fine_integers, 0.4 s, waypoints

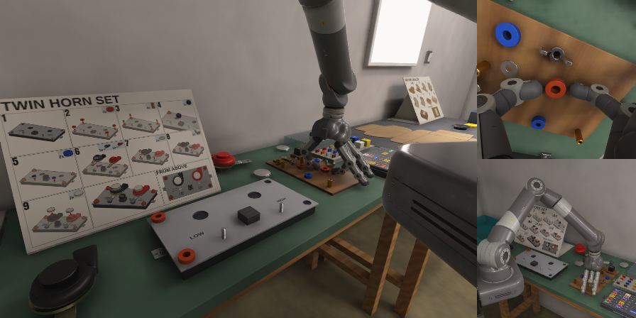R 579 23 11, 0 0 -100, -69 -72 0, 36, tips 0 -31 158, 30 124 157, 0 28 160, -30 122 160. Camera -110 383 327, 93 -10 -36, -11 -99 0
57865,2280,1127,29159,-11657,52,3590,0,-3102,15770,3034,12450,15696,0,2818,15959,-3034,12183,15957

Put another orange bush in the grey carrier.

57871,2294,1016,29164,-11661,77,2702,0,-2598,15760,3034,12395,15768,0,2413,15942,-3034,12528,15613
